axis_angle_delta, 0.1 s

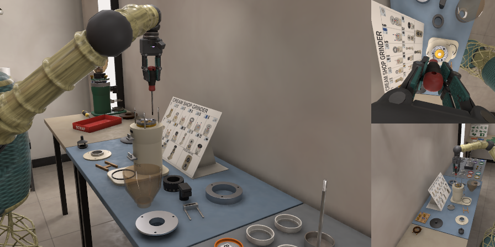R 675 -101 417, 0 3 -100, -99 11 1, 30. Base. Camera 151 -1365 594, 46 85 -27, 88 -48 -1

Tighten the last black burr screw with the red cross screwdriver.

position: 0.0 0.0 0.1; rotation: 0.00 0.00 1.00 27.0; gripper: 0.0
